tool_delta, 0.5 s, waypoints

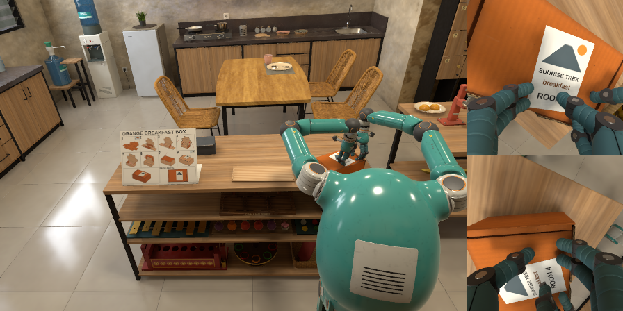R 604 917 1370, -9 99 -6, 38 -2 -92, 27, tips 0 -22 145, 12 22 146, -12 22 147. L 533 912 1333, 6 97 24, 68 -21 70, 31, tips 0 24 145, 12 -22 147, -12 -27 148. Base. Camera 1813, -3 54 84, 100 6 0

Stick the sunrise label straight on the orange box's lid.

R502500510498499500508t500493503i500500500m500500500 L499501509483498498492t500500500i500500500m500516498 B500500500
